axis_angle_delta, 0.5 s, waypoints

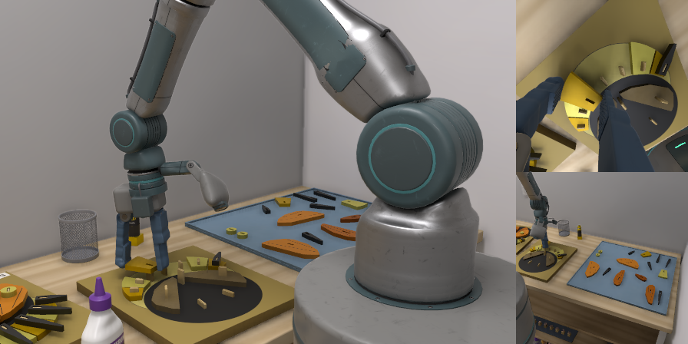R 474 200 56, -7 -9 -99, -63 -77 11, 60. Base. Camera -499 519 472, 85 -46 -24, -47 -88 0

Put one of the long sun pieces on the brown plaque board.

position: -0.1 0.0 -0.4; rotation: 0.89 0.46 -0.02 0.6; gripper: 5.2
base: 0.0 0.0 0.0
